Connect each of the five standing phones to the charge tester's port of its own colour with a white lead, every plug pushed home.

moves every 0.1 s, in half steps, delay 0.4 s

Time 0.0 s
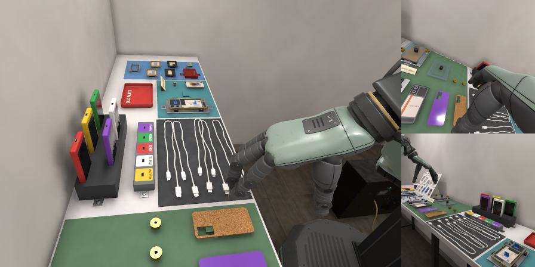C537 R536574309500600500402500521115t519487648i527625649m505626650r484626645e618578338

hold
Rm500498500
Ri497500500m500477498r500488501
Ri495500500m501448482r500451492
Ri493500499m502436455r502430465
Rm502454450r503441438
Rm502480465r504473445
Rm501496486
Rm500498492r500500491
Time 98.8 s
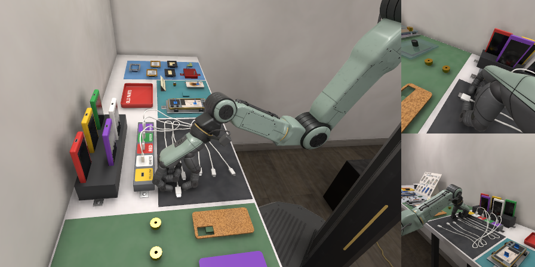C537 R494633357508594467401503484010t523535628i523578630m507552589r486549580e598607403

Ri500495500
Rt499499500i500495500
Rt500500499i500498499
Rt500503498i500497498m501500497r500500497
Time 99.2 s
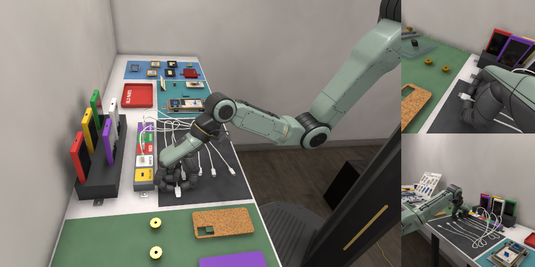C537 R494633357508594467401503484004t523539629i524572630m507552589r486549580e598607403

Rt501506497i501495497m501500496
Rr500500496
Rt500507498i501493498m500500496r500500497
Rm500500496r500500497
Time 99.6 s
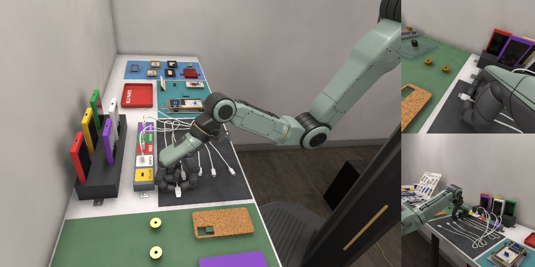C537 R494633357508594467401503484003t522539628i524570630m508552589r486549579e598607403

Ri501493497m500500496r500500497
Rm500500496r500501497
R503502500m500500496r500501497
R503498500
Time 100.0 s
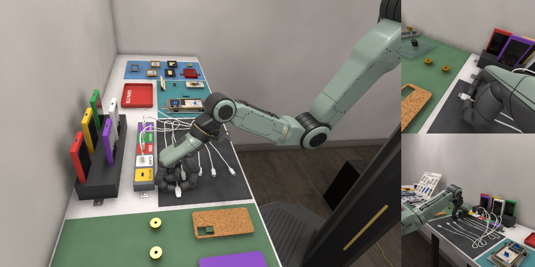C537 R494633357508594467401503484002t522540628i524570630m508552583r486549574e598607403

R502494501m500501497r500501497
R500488500t501504499i501495498r500501497
R500480500t501502499i501497498m500501498r500501498
R500478500m500501500
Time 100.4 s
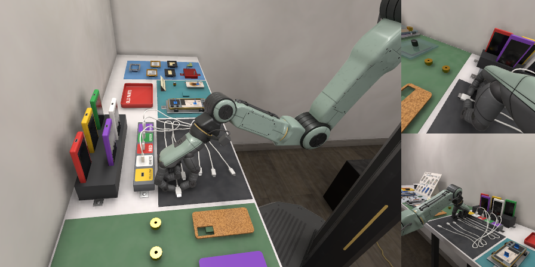C537 R494633357509594467401503484002t522540628i524570631m508552578r486550571e598607403

R500482500m500500502r500500501
R500488500i500497499
hold
hold
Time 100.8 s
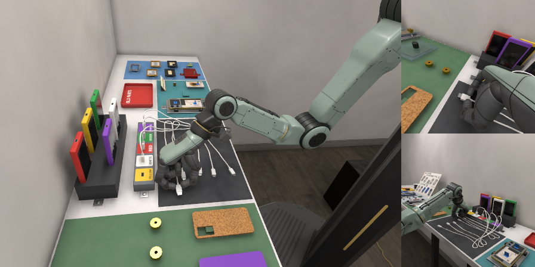C537 R494629357509594467401503484003t523539628i525570630m508554576r486551568e597606403

hold
R499482502505494507500t500505498i501494497
R497464500510488513500t500506498m500500499
R496456502518478525500i501494497m500501498r500501499
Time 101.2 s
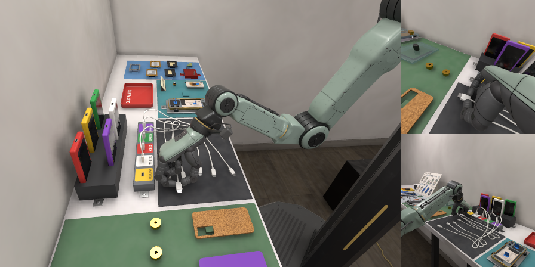C537 R494628357509594467401503484003t523539628i524570631m508553578r486551569e596606403

R495456503525470536500
R492460504530464543500t501507498i501493497
R491466505531462544500r500500499
R491472505531460544500t501508497i502492496
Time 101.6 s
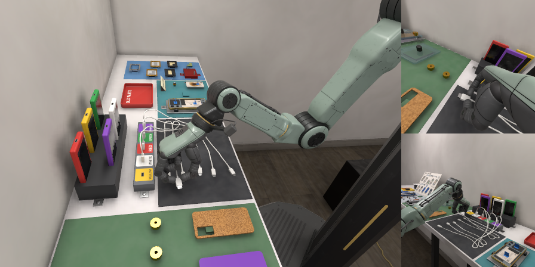C537 R493621357501597475403494474003t522540628i524570631m508554577r486551569e596606403

R489476507532460547500t501509496i502490495
R488480505532462547500t501510495i502489494
R486484507531462544500t501512495i502488493
R486488507530462543500t502513494i503487492
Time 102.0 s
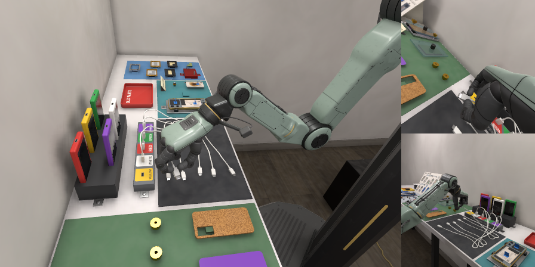C537 R490614359473596494421474445003t522540629i524570631m508554576r486552568e599607403

R484490507530464543500
R484494507527466540500m500500499
R482498506525468539500
R482502506526468537500
